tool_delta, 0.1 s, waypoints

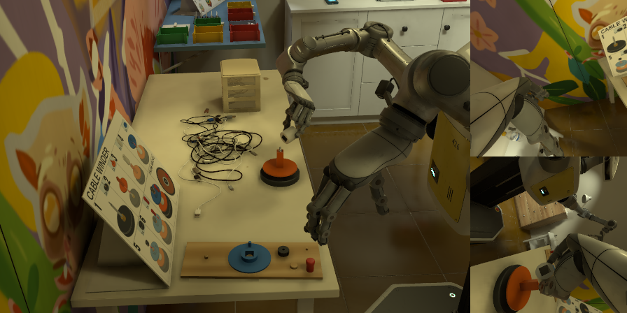R 148 701 1342, -39 81 -44, 55 -18 -81, 21, tips 14 24 134, 17 74 136, 7 48 68, -11 47 60. L 155 470 617, -1 100 0, 90 0 43, 104, tips 9 10 133, 25 -112 135, 6 -113 135, -11 -113 131. Base. Camera 838, -2 50 86, 100 3 0

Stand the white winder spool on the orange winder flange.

R495501499501509512485t503522495i502479494m500500500r500500500 L500501500500500500500 B500500500
